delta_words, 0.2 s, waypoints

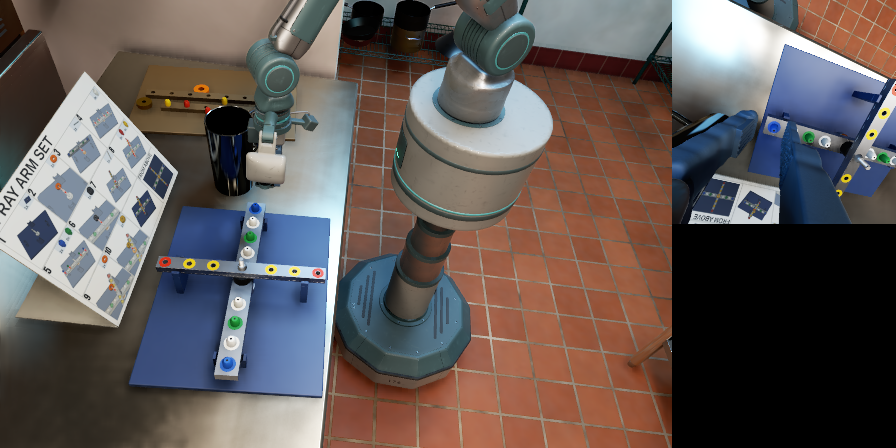R -60 727 724, 0 100 -6, 0 -6 -100, 34. Base. Camera 1777, 7 76 64, 100 -10 0

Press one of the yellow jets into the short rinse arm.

R right 20 down 15 away 95 tipnear 1
